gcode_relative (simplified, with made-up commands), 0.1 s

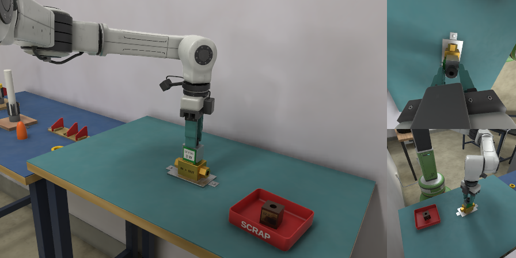R 859 55 110, 0 0 -100, -95 -32 0, 36. Camera 183 -419 460, 76 54 -36, 59 -81 5

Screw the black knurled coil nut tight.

G91 G1 X0.2 Y0.1 Z0.5 A0.0 B0.1 C11.5 S35.8
